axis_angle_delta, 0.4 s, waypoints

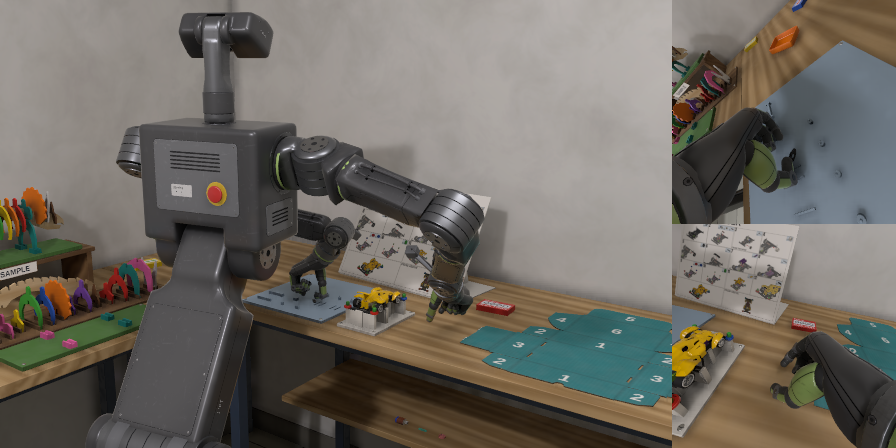R 333 -375 47, 27 44 -86, 95 -29 15, 17, tips 15 24 124, 15 70 125, 7 44 74, -10 40 66, -21 39 60. L 400 -5 8, 0 0 -100, -15 -99 0, 16, tips 17 -24 107, 17 -69 108, 6 -43 74, -10 -40 66, -21 -39 59. Base. Camera -1293 -907 664, 87 43 -23, 44 -90 0

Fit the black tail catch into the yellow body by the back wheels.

right position: 0.0 0.0 0.0; thumb: 0.0 0.0 0.0; index: 0.0 0.0 0.0; middle: 0.0 -0.1 -0.1; ring: 0.0 0.0 0.0; little: 0.0 0.0 -0.1
left position: 0.6 0.2 0.7; rotation: 0.10 -0.03 -0.99 13.6; gripper: 1.1; thumb: 0.1 -0.3 -0.1; index: 0.1 0.6 -0.1; middle: 0.0 0.0 -0.1; ring: 0.0 0.0 -0.1; little: 0.0 0.0 -0.1
base: 0.0 0.0 0.0
